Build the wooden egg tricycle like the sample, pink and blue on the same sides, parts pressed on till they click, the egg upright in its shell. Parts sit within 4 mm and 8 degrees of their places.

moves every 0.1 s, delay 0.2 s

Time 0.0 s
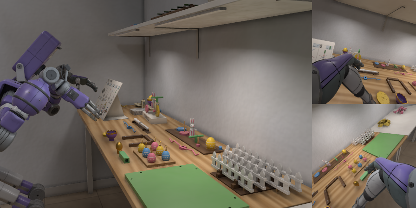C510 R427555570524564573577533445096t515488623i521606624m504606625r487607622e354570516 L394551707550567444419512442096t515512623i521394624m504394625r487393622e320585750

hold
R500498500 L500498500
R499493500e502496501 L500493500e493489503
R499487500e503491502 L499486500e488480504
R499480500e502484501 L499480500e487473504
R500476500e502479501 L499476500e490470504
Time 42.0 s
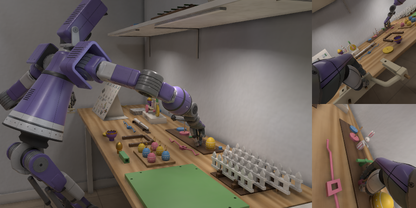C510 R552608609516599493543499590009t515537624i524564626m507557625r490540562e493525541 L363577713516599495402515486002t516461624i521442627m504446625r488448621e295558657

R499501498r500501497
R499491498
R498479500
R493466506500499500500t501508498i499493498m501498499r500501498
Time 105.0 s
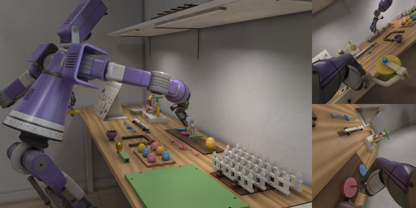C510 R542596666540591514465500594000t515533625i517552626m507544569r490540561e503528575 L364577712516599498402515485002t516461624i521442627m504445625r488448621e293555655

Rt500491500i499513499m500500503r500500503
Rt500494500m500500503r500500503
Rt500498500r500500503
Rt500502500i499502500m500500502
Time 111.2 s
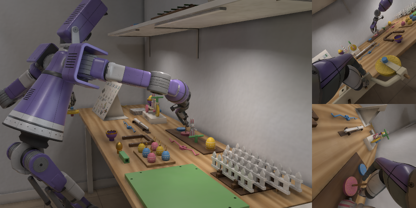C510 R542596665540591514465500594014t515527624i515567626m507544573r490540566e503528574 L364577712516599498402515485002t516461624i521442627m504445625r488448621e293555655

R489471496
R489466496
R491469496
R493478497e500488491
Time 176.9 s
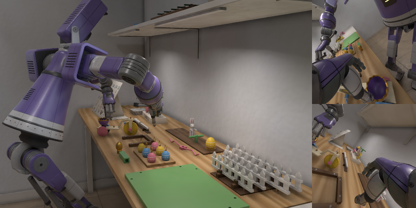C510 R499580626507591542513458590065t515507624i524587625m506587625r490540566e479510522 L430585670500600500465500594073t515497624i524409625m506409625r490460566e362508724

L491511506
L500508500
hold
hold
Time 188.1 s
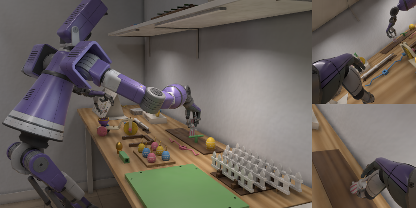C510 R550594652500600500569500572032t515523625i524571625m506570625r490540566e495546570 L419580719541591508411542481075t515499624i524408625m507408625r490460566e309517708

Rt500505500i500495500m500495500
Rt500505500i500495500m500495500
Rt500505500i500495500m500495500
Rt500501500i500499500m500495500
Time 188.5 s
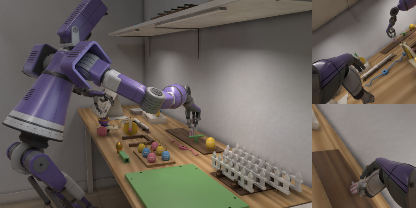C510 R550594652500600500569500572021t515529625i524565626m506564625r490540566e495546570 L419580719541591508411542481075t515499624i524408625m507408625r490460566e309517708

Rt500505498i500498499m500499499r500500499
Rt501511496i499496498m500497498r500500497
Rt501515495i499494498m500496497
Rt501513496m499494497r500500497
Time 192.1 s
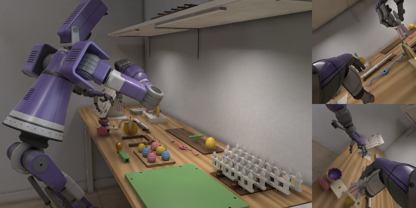C510 R446561671503600503477498597017t515532624i523563625m506563625r490543556e494547594 L419580719541591508411542481075t515499624i524408625m507408625r490460566e309517708

R491539501500498501500
R497529500
R500515500
hold
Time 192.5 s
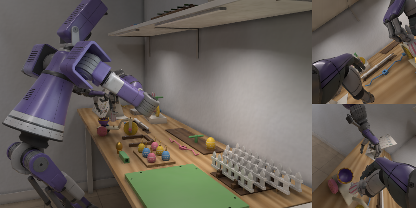C510 R438576672502600503470498595017t515532624i523563625m506563625r490543556e489555595 L419580719541591508411542481075t515499624i524408625m507408625r490460566e309517708

hold
R500500500
R500501500501500500500
R500504500502500500500
R501506500502501500500
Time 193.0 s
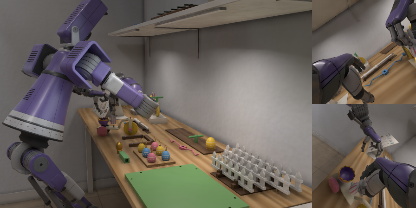C510 R438579672502600503470498595017t515532624i523563625m506563625r490543556e488557593 L419580719541591508411542481075t515499624i524408625m507408625r490460566e309517708

R501505500e501500495
R500502500501501500500e502499498
R500502500
R500504500
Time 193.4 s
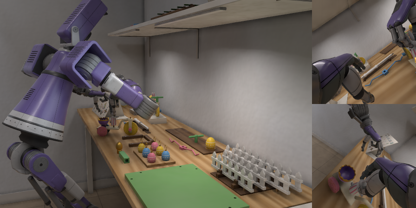C510 R438581673502600505471496595017t515532624i523563625m506563625r490543556e488558591 L419580719541591508411542481075t515499624i524408625m507408625r490460566e309517708

R500504500
R500504500
hold
hold
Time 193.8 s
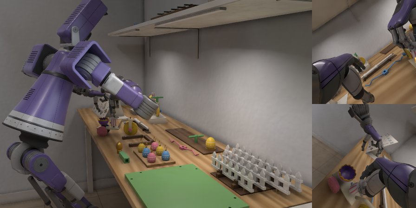C510 R438582673502600506471495596017t515532624i523563625m506563625r490543556e488558590 L419580719541591508411542481075t515499624i524408625m507408625r490460566e309517708

hold
R500503500t500506499i500496499m500497499
R500505500t500501500i500499500m500499500
Rt500499500i500501500m500501500
Rt500499500i500502500m500502500
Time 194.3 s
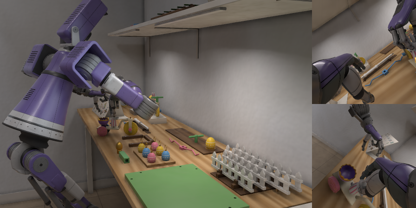C510 R438583673503600506471495596018t515531624i524563625m506563625r490543556e487559590 L419580719541591508411542481075t515499624i524408625m507408625r490460566e309517708

R500494500t500498500i500503500m500503500
R500488500t500498500i500503500m500503500
R500486500499500500500t500492500i500508500m500508500r500499504
R499489501497500501500t500492500r500499505
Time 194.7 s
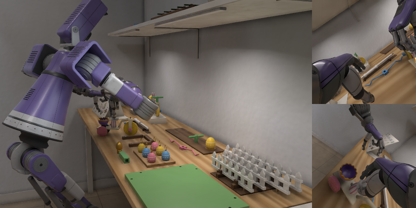C510 R438583673503600505471495596021t515529624i524566626m506565625r490543556e487559590 L419580719541591508411542481075t515499624i524408625m507408625r490460566e309518708

R499493501496500502500r500499505
R499497502496497502500i500501500r500499505
R500499501498484501500r500499505
R500500500499469500500r500499504
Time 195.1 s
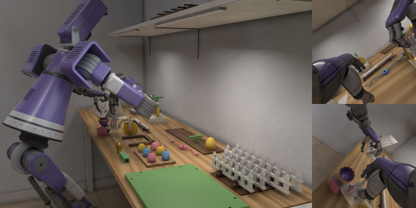C510 R438578673501600502471499596037t514521624i524573626m506573625r490542561e489556594 L419580719541591508411542481075t515499624i524408625m507408625r490460566e309517708

R501500500500461500500
R500500500500459500500
R500500501500459500500
R500500500500459500500
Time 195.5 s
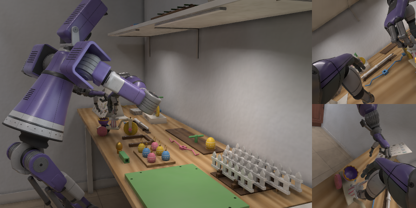C510 R438578673500600500434500575038t514521624i524573626m506573625r490540566e492551596 L419580719541591508411542481075t515499624i524408625m507408625r490460566e309517708

R500500500500459500500
R500500500500463500500
R500500500500475500500
R500500500500489500500
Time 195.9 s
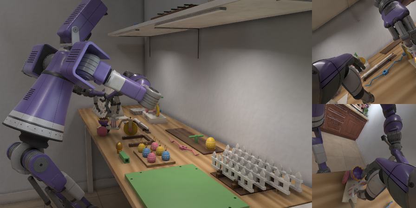C510 R438578673500600500404500527038t514521624i524573626m506573625r490540566e490547606 L419580719541591508411542481075t515499624i524408625m507408625r490460566e309517708

hold
R500500500
Rt501503500i500496500m500497500
R500500501500501500500t501509500i500491500m500492500
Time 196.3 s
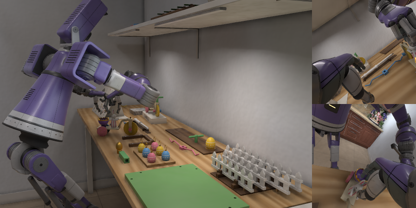C510 R438578673500600500401500511038t514521624i524573626m506573625r490540566e490547608 L419580719541591508411542481075t515499624i524408625m507408625r490460566e309517708

Rt500512500i500487500m500488500
R500500501500501500500t500511500i500491500m500489500
R500500500t501512497i499493498m500494498r500500499
Rt500501500i500497500m500498500r500500501
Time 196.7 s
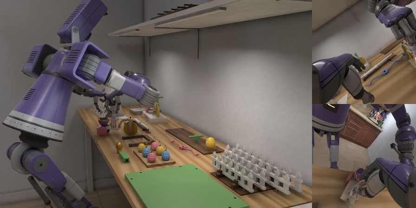C510 R438578673500600500401500512018t515530625i524563626m506563625r490540566e490547608 L419580719541591508411542481075t515499624i524408625m507408625r490460566e309517708

Rt500504498i499496499m500497499r500499500
Rt502519493i498489497m500490496r500500498
Rt500501500i500499500m500499500r500500499
Rt501509497i499494498m500496498r500501498
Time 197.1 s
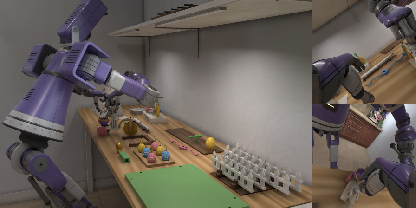C510 R438578673500600500401500513005t515537623i523557625m506558624r490540566e490547608 L419580719541591508411542481075t515499624i524408625m507408625r490460566e309517708

Rt502516494i498490496m499493497r500500497
R500505500t501513495i499492497m499494497
R500509500t501510496m500495498r500500497
R501510500t501506498i500495498m500497499r500500497
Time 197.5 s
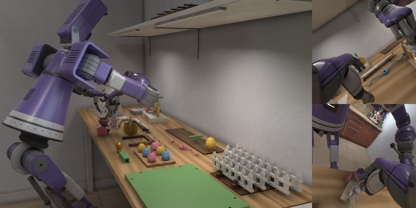C510 R438579673500600501401500513000t515540623i523556625m506556624r490540562e490547608 L419580719541591508411542481075t515499624i524408625m507408625r490460566e309517708

R501511500t500504499i499496499m500499500
R501510499t500502500i499497499r500501497
R502512499t500501500m500499500
R502514499i499497499
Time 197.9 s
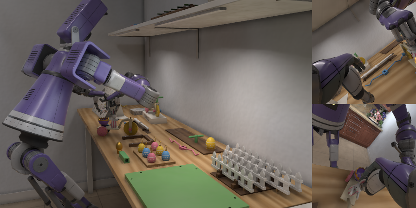C510 R438580673500600501401500513001t515541622i524557625m506557624r490540559e489548607 L419580719541591508411542481075t515499624i524408625m507408625r490460566e309517708

R502516499t500499501r500501499
Rt501501501i499495499m500497499
Rt501503500i499493498m500495498r500501499
Rt501504499
R501516499498500500500t501502500
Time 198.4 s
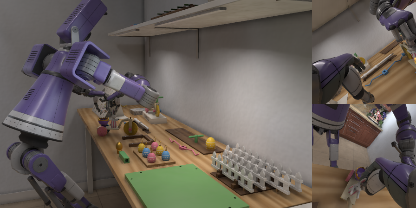C510 R438581673500600502401500513001t515543621i524558626m506559625r490542557e489548607 L419580718541591508411542481075t515499624i524408625m507408625r490460566e310517708

Rt501500500i499494498m500496498
hold
R501513499t500500501i499496499m500497499
R500503499t500500501i500499500m500499500
R499493499i500501500m500501500
R499491500t500499500i500501500m500501500
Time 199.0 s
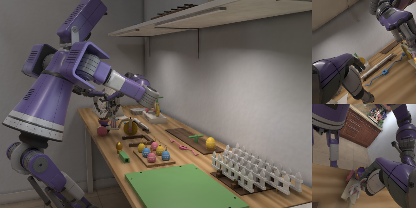C510 R438581673500600501401500513001t515543621i524558626m506559625r490543556e489548607 L419580719541591508411542481075t515499624i524408625m507408625r490460566e309518708

Rt500499499i500502500m500502500
Rt500498499i500503500m500503500
Rt500493501i500507500m500506500r500499501
Rt500485502i500512499m500511500r500499505
